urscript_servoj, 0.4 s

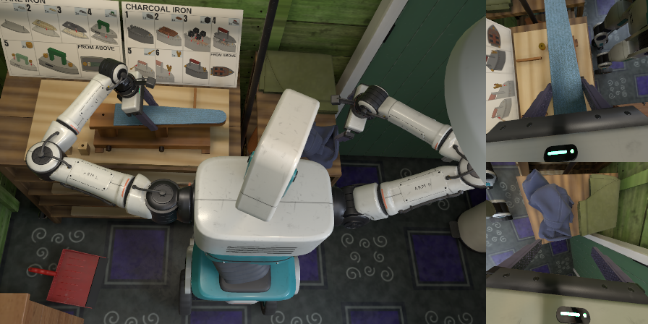R joints -4 129 18 133 -70 62 -21, 387 -300 272, 34 -6 -94, 90 -29 34, 128. L joints 86 75 -82 105 -72 84 -58, 419 312 168, 1 -35 -94, -100 -3 0, 72. Torso joints 368. Base. Camera -300 158 1425, 41 -10 -91, -1 -99 11
servoj([-0.0658, 2.2557, 0.3205, 2.3127, -1.2301, 1.0881, -0.3681]) # right
rq_move(0) # right
servoj([1.5014, 1.3101, -1.4297, 1.8404, -1.2647, 1.4615, -1.0171]) # left
rq_move(112) # left
set_torso([0.368])
set_base([0.000, 0.000, 0.0000])

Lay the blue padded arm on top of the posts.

servoj([-0.0645, 2.2548, 0.3194, 2.3135, -1.2306, 1.0883, -0.3683]) # right
servoj([1.4788, 1.3121, -1.4374, 1.8421, -1.2762, 1.4344, -1.0265]) # left
rq_move(132) # left
set_base([0.000, 0.000, 0.0001])
